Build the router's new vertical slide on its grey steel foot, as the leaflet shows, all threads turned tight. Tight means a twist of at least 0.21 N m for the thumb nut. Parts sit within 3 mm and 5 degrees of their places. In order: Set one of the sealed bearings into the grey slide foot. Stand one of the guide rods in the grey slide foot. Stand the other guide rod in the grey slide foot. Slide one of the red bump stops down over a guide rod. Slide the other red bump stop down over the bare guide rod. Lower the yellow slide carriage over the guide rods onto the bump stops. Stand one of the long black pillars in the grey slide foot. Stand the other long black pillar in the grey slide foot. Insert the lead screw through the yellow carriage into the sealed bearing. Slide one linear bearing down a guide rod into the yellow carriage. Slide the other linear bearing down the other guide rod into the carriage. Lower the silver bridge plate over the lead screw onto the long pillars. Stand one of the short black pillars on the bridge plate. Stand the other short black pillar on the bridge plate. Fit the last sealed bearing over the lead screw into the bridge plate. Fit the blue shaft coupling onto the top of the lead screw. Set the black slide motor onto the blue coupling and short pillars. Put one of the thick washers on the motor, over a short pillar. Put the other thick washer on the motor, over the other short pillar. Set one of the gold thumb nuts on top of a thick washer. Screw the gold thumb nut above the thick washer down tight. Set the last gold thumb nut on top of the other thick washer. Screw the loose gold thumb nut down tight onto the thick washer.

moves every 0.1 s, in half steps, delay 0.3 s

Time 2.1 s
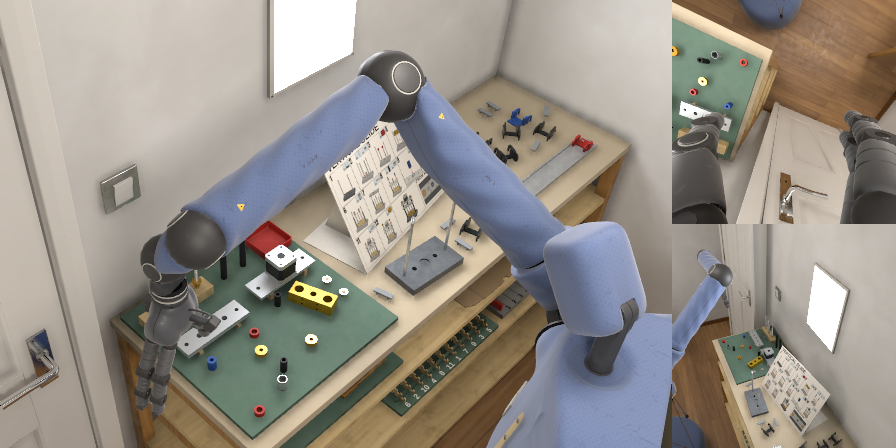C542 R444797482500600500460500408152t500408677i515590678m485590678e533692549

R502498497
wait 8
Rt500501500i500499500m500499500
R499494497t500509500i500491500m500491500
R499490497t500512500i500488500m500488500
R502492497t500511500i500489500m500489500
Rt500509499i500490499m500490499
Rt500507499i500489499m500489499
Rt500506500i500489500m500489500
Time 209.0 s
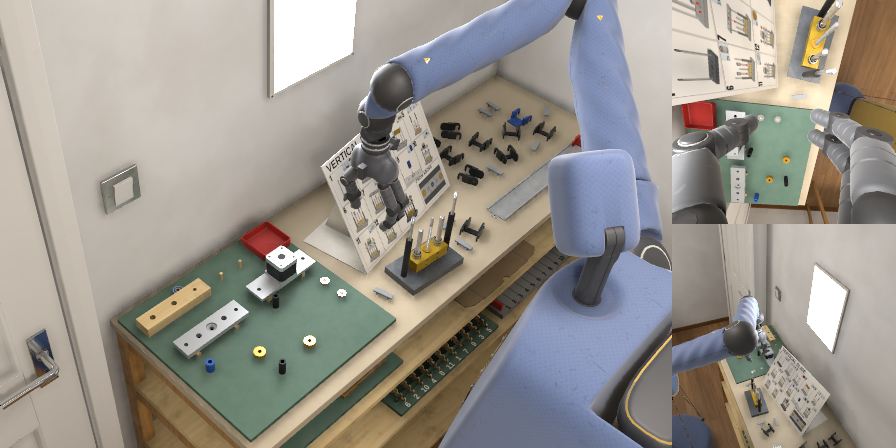C542 R532807597505600501577497436068t500454677i515544678m485544678e629683628

R407526451
R408526449499502504500e405520477
R408526449
R410526450
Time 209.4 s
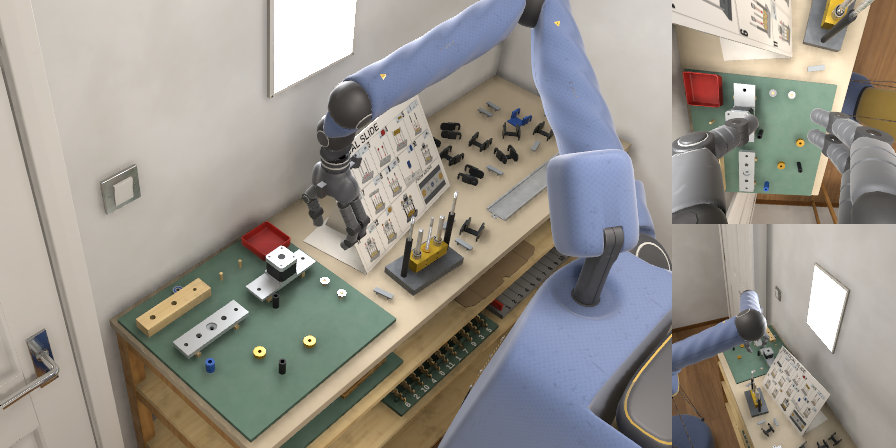C542 R512813587504600500576497435068t500454677i515544678m485544678e606687626

R410528450499502502500
R407528451e411526462
R407528451501502504500
R410526450501502504500
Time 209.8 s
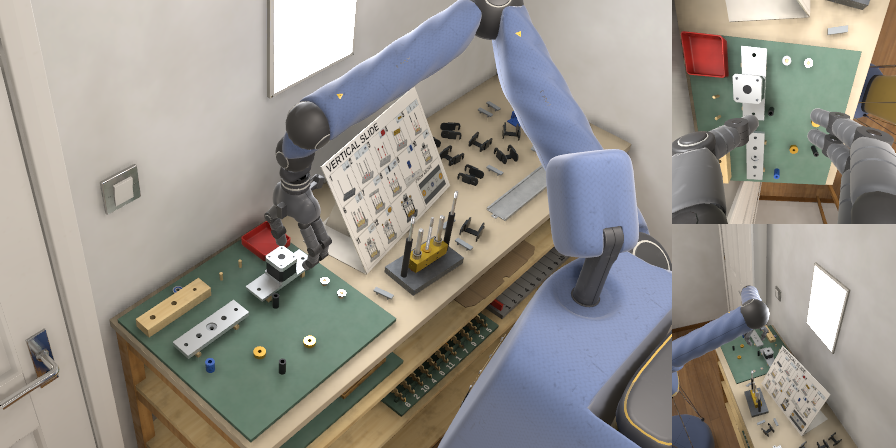C542 R492819577503600500575497434068t500454677i515544678m485544678e585691620

R410528450
R409532452e417536452
R413542453499502502500e420540450
R420550457
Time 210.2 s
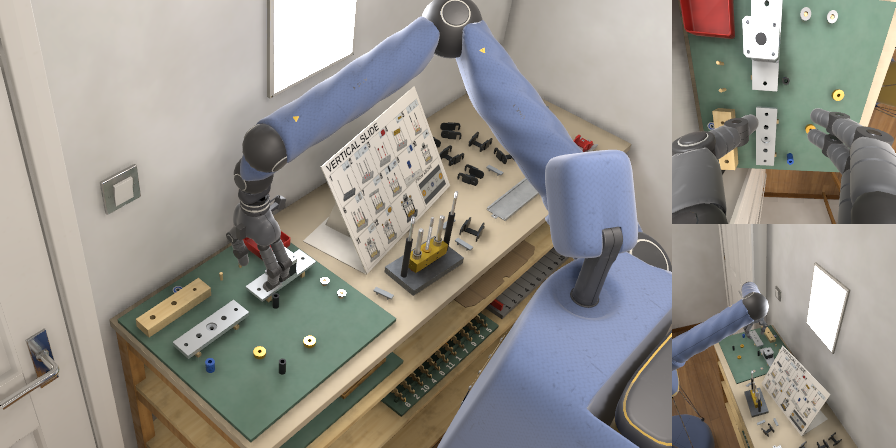C542 R472825567503600500574498433068t500454677i515544678m485544678e565697610

R436562467501502504500
R453570475
R474560487
R491544494
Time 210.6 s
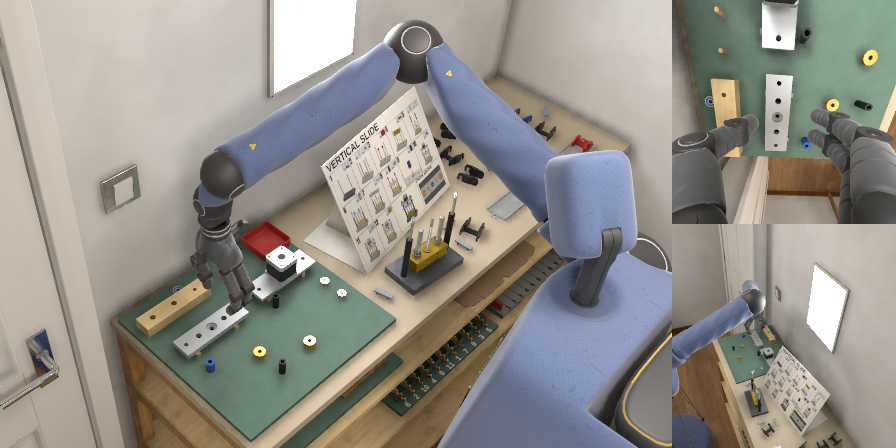C542 R453835557502600499573498432068t500454677i515544678m485544678e547705599

R501520498
hold
R501496498
hold
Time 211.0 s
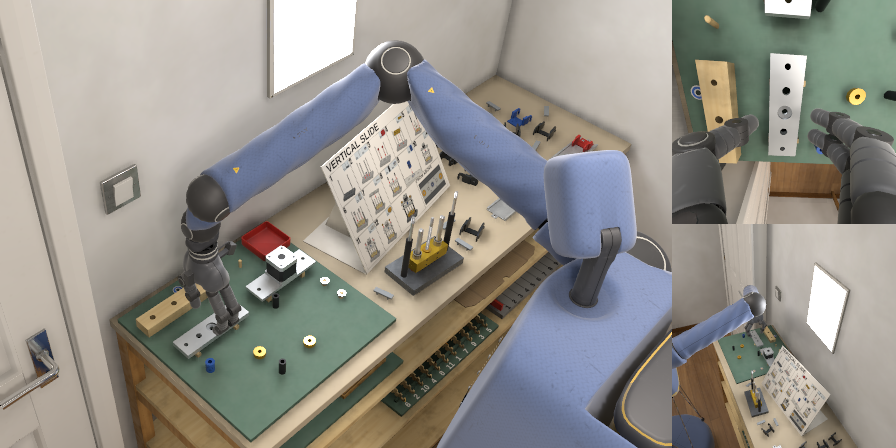C542 R448847555501600500573499432068t500454677i515544678m485544678e540715596

R501500498
R502514501
R502528501
R502536499e488526499
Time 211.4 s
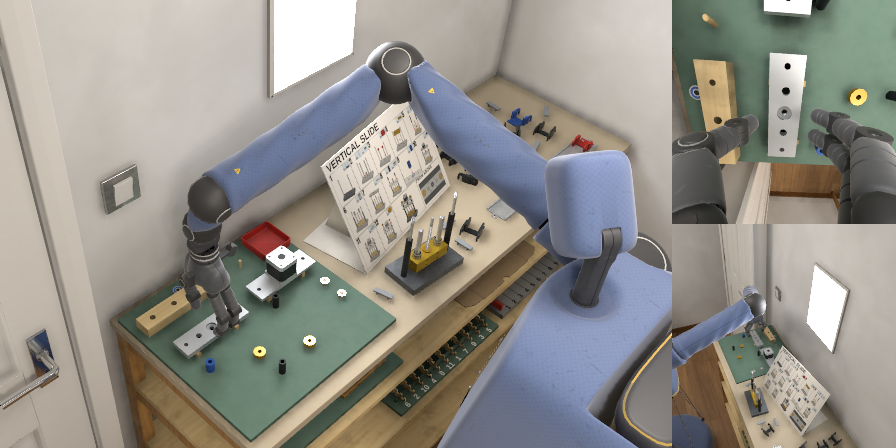C542 R448847555501600500573499432068t500454677i515544678m485544678e540715596

R501538496501498498500e486524496
R501532496e490524499
R501522498500500500500e495520503
R501510498
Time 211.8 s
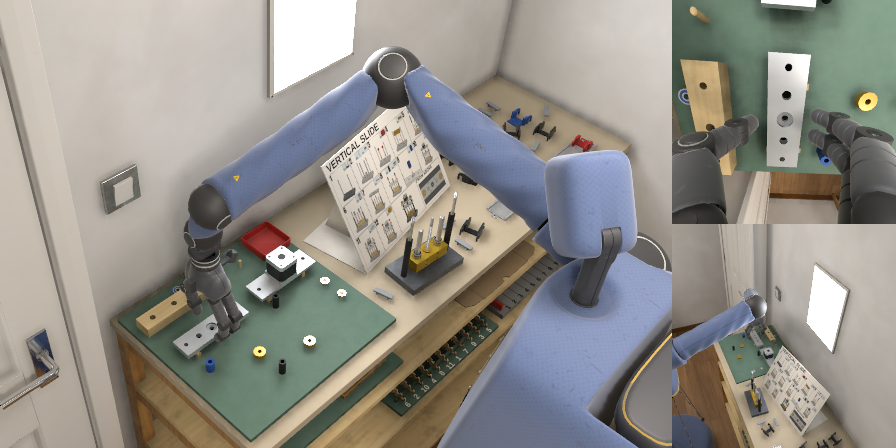C542 R449854555501600500573499432068t500454677i515544678m485544678e539719597

hold
hold
Rt500504500i500496500m500496500
Rt500505500i500495500m500495500
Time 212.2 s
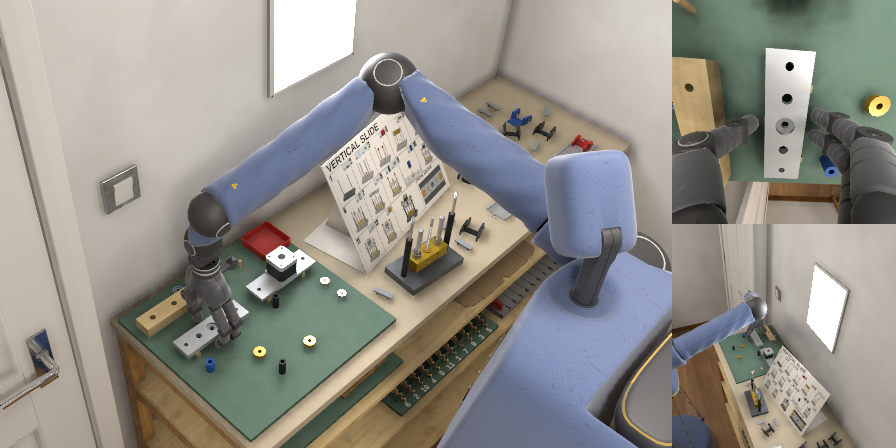C542 R449858555501600500573499432068t500454677i515544678m485544678e537722597

Rt500505500i500495500m500495500
Rt500505500i500495500m500495500
Rt500505500i500495500m500495500
Rt500505500i500495500m500495500
Rt500505500i500494500m500494500
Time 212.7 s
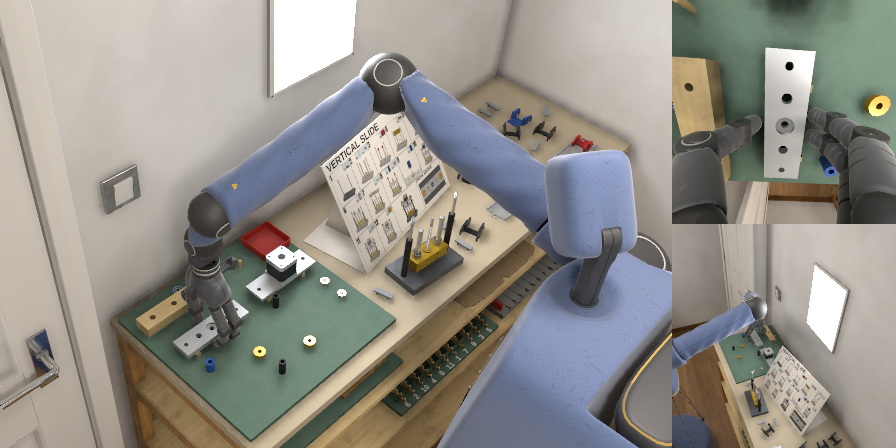C542 R449858555501600500573499432059t500459677i515540678m485540678e537722597

Rt500505500i500499500m500494500
Rt500503499i500497499m500497499
Rt500510497i500492498m500493498
Rt500516495i500487496m500488496
Rt500518495i500486497m500486497
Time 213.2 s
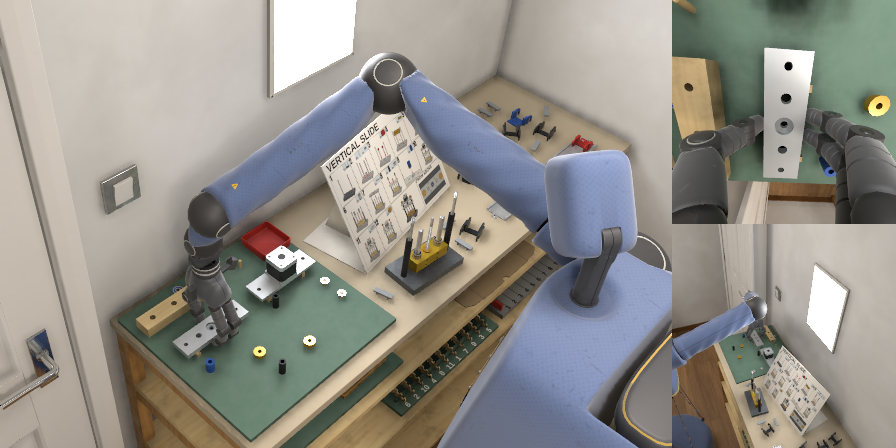C542 R449858555501600500573499432049t500464677i515536679m485535679e537722597

Rt500518495i500486497m500486497
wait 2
R502474499
R510450501
R532430510
R559424521500502500500
R577428530e569448547
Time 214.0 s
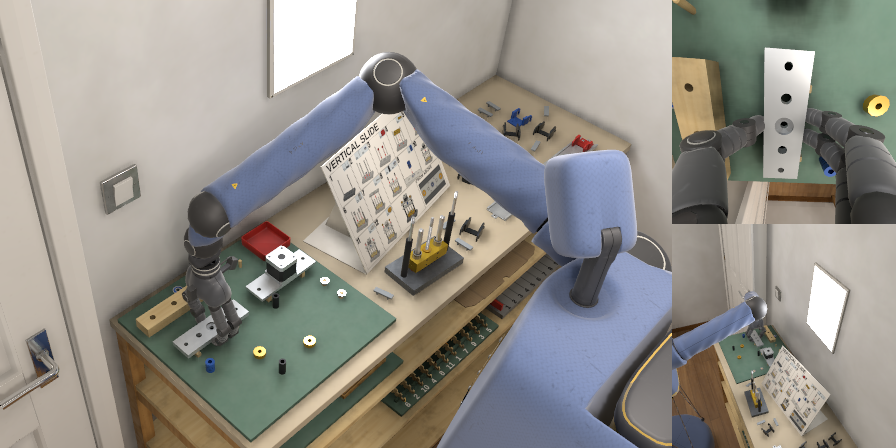C542 R449857555501600500573499432047t500465676i515534678m485534678e538721597

R584438534e574452548
R588446535501502498500e578460549
R590450536e581466548
R590450536499502498500e583466546
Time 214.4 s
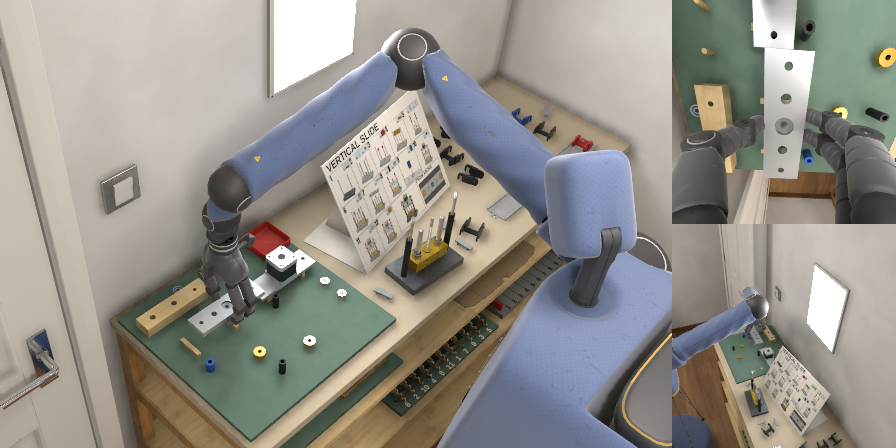C542 R460842560501600500573499431047t500465676i515534678m485534678e550710604

R588450535499502498500e586466543
R590450536501502498500e587470539
R590450534501502498500e592472536
R590450534e594472535
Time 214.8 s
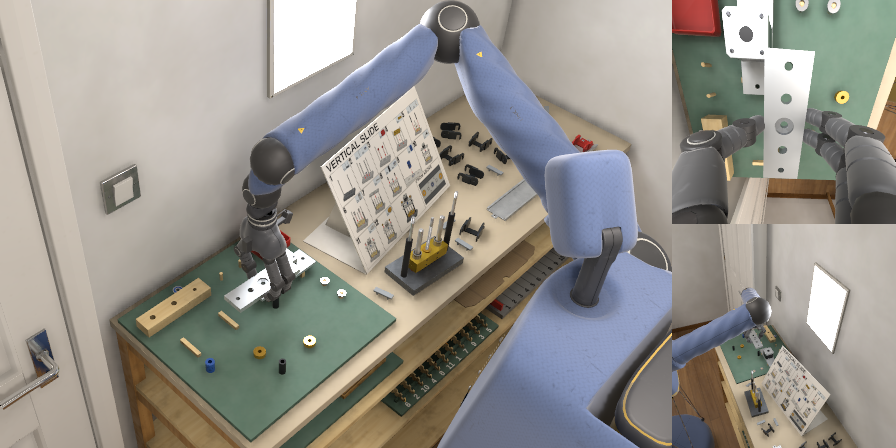C542 R479832568501600499572499430047t500465676i515534678m485534678e568701615

R590450536501502498500e597474531
R590450536e598476527
R590452536501502498500e601480524
R592452536499504498500e604482521
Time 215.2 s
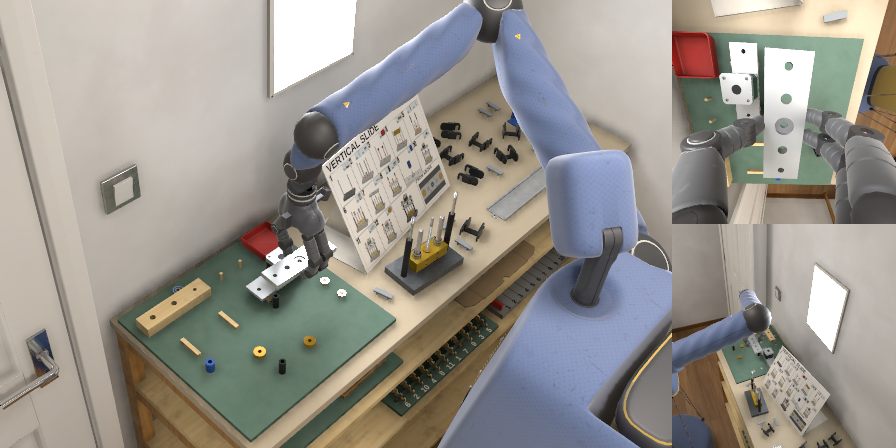C542 R498822576500600499571499429047t500465676i515534678m485534678e589694623

R592456536e607486519
R594458537501502498500e607494517
R594462537e610498514
R596468537501502498500e609502510
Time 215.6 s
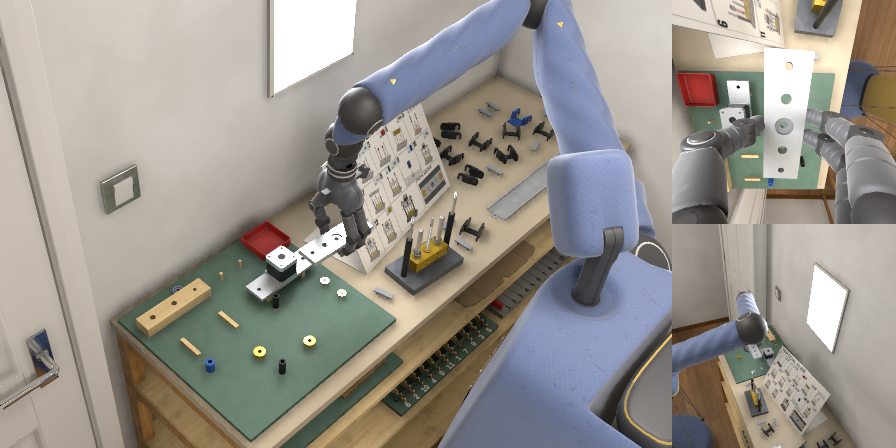C542 R518812584500600499569499428047t500465676i515534678m485534678e612689628

R598472538e613508511
R597478540501502498500e613518511
R599486540501504498500e614526507
R596492537e610532506
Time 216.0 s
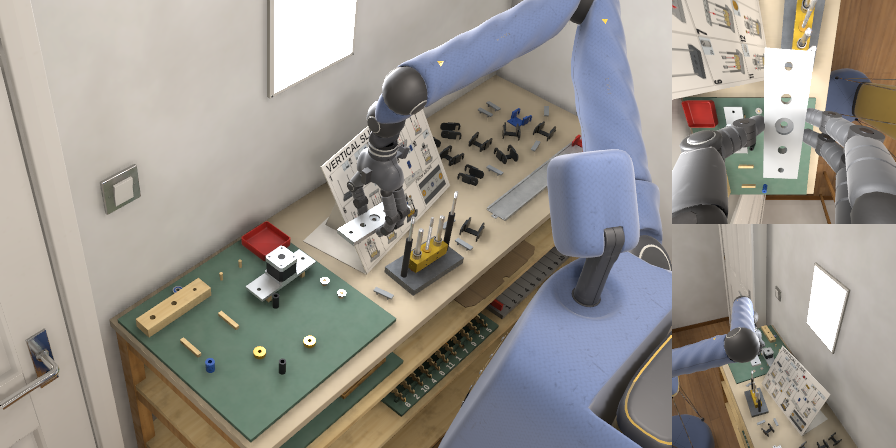C542 R539804593500600499568499427047t500465676i515534678m485534678e636687631

R594498537e605536502
R586506535501502496500e594542504
R577516530e583548505
R552522522501502498500e557540504
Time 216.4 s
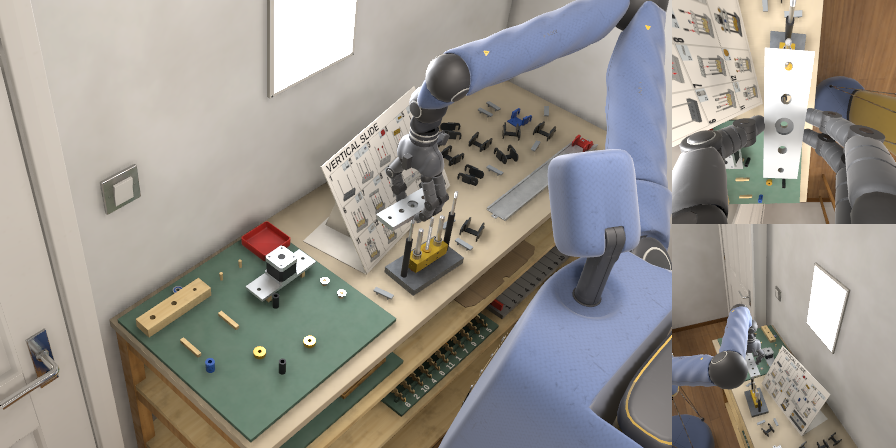C542 R560802601500600499567499426047t500465676i515534678m485534678e662692633

R528524511
R510514501
hold
hold
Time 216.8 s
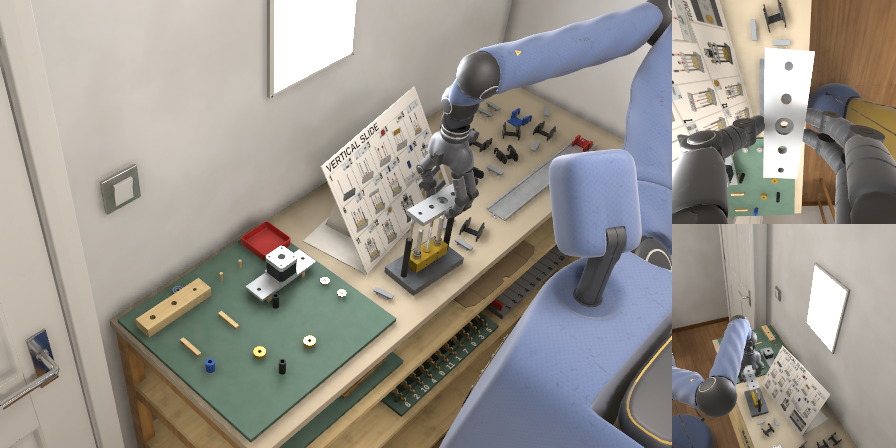C542 R576805608500600499566499425047t500465676i515534678m485534678e679701634

hold
hold
R501496498
R501496498
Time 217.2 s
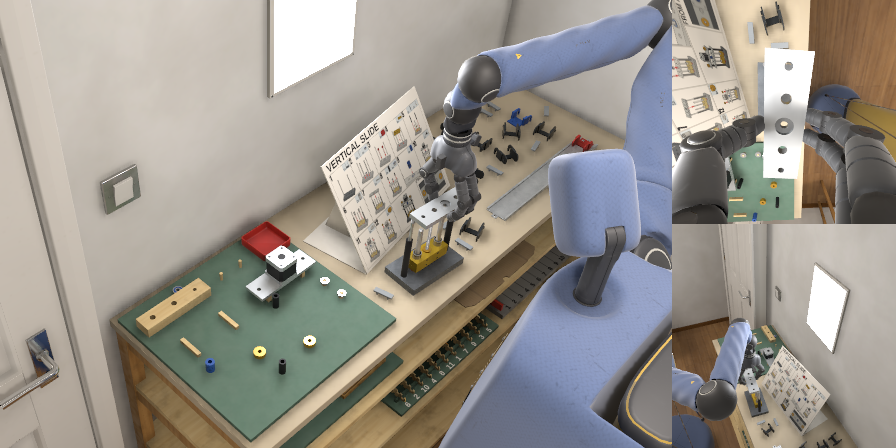C542 R577808609501600499566498425047t500465676i515534678m485534678e680702634

R501496498
hold
hold
R498498499
R495498503
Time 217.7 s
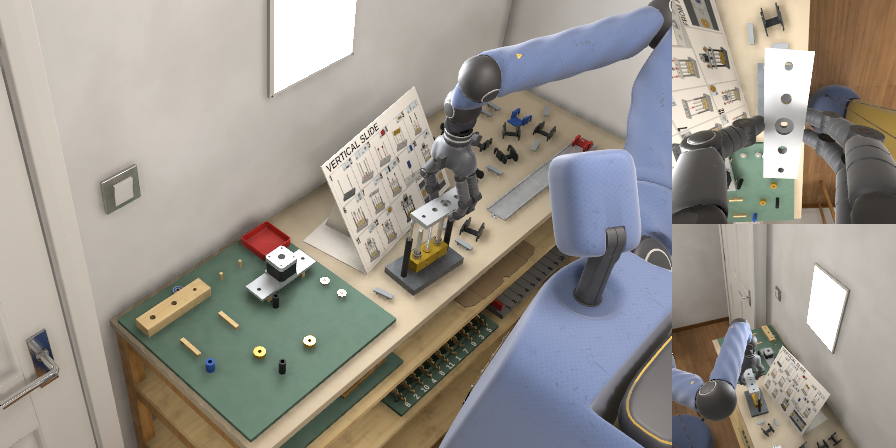C542 R577808609501600499566498425047t500465676i515534678m485534678e680702634

R493498504
R493498504
R493500504
R493498504
R493498504
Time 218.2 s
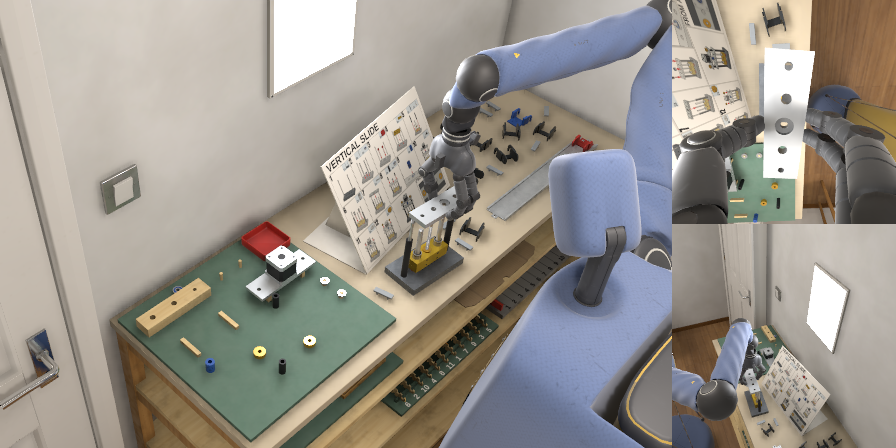C542 R576808610501600499566498425047t500465676i515534678m485534678e679703634

R493498504
R495500505
R495500505
R493500504
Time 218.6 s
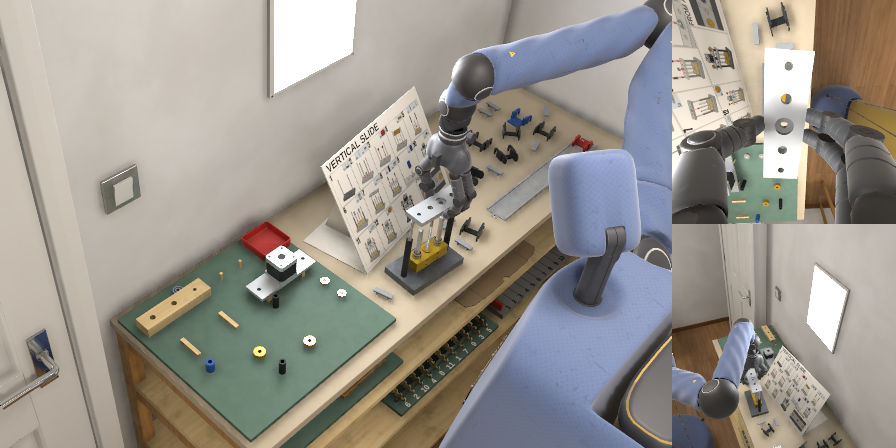C542 R575809612501600499566498425047t500465676i515534678m485534678e678703635

R493498504
R493500502
R498504499
R501506498
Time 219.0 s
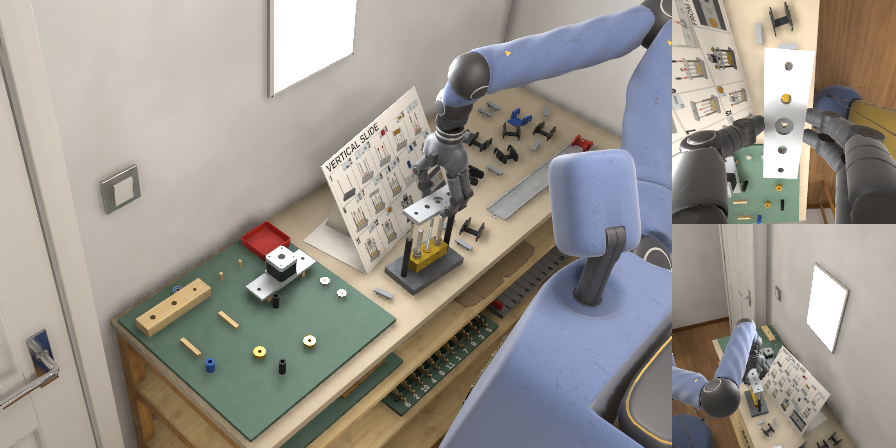C542 R573810614501600499566498425047t500465676i515534678m485534678e676703635

R501506496e500504500
R499506496
R499508496
R499508498
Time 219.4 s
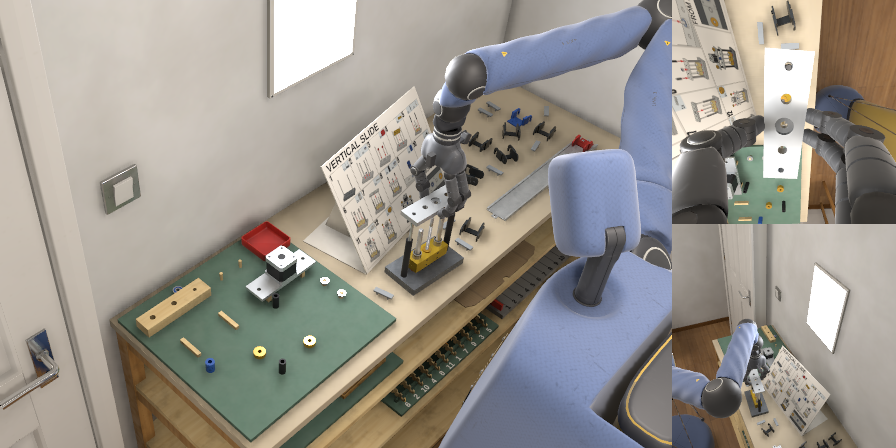C542 R573811614501600499566498425047t500465676i515534678m485534678e676704636

R501506498
R501506496
R499506496
R499506498
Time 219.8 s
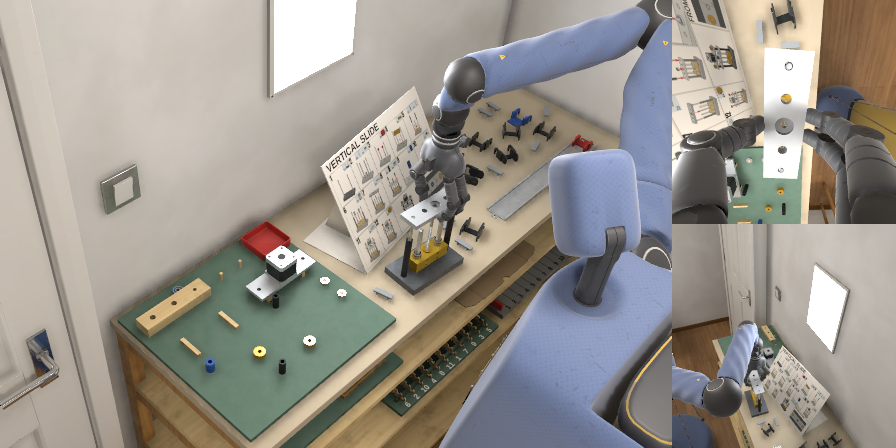C542 R572814614501600499566498425047t500465676i515534678m485534678e675704636

R501506498
R501506498
R499508498
R499508496
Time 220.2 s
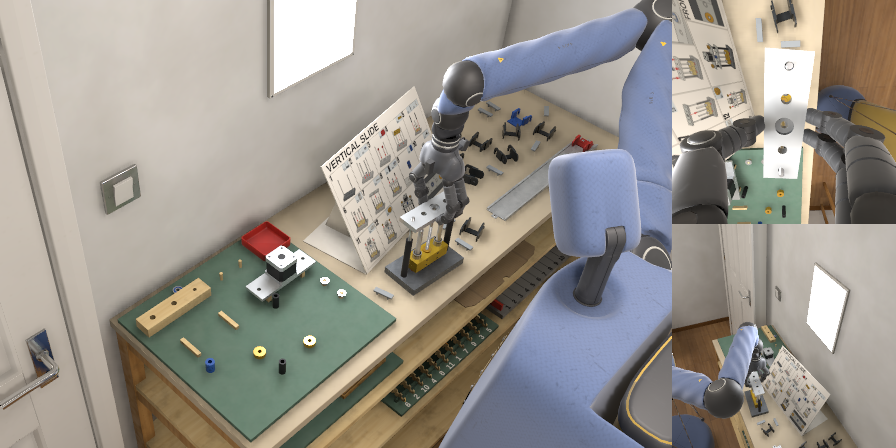C542 R572816614501600499566498425047t500465676i515534678m485534678e674705637

R499508496
R501506498
R501506498
R501506496
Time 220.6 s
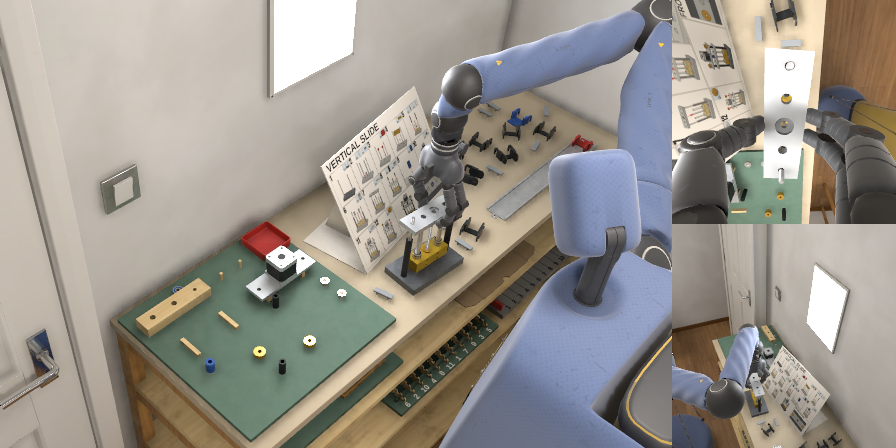C542 R572818614501600499566498425047t500465676i515534678m485534678e674707638

R499506496
R499506498
R499506498e500502500
R501508496
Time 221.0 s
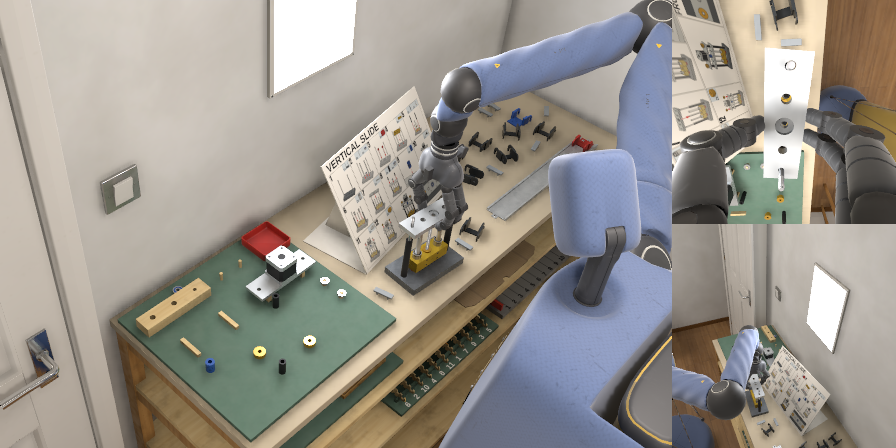C542 R573821614501600499566498425047t500465676i515534678m485534678e674708638

R501508498
R501508498
R501506498
R499506496
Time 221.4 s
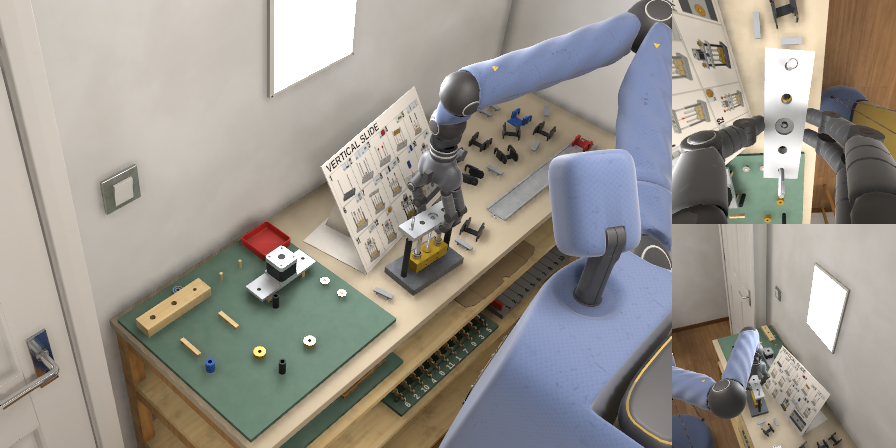C542 R572823614501600499566498425047t500465676i515534678m485534678e673708638

R499506496
R499506498
R501506498
R501504498
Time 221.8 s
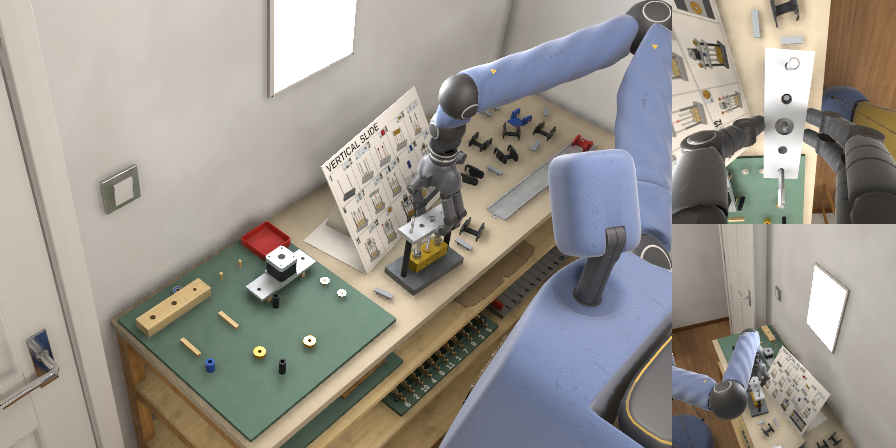C542 R573826614501600499566498425047t500465676i515534678m485534678e672709639

hold
hold
hold
R499498496t500509498i500493498m500493498
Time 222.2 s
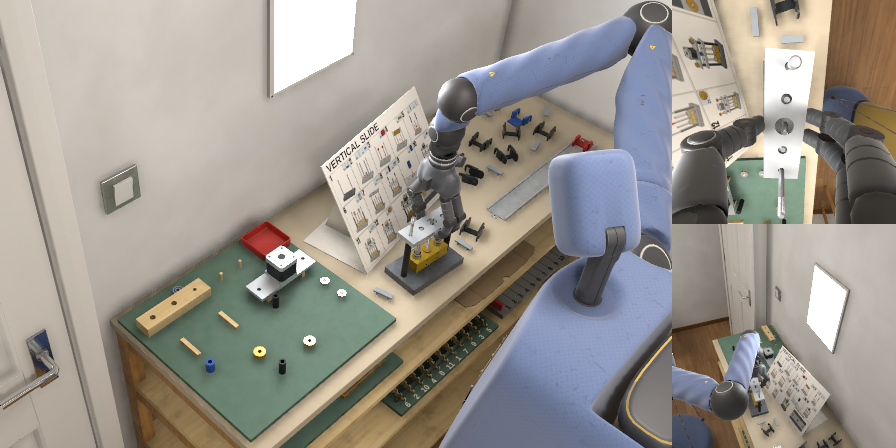C542 R573828614501600499566498425047t500466676i515535678m485534678e672710640

Rt500501500i500499500m500499500
Rt500498500i500502500m500502500
Rt500497500i500503500m500503500
Rt500497500i500504500m500504500
Rt500497500
hold
Rt500498500
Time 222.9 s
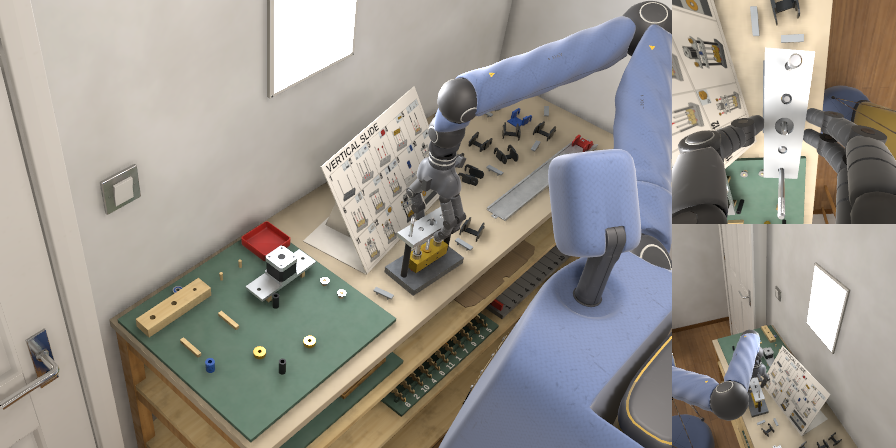C542 R572828614501600499566498425052t500463676i515537678m485537678e672710640

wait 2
R501476498
R498456493
R479448476e482468489
R458454456501500498500e451456491
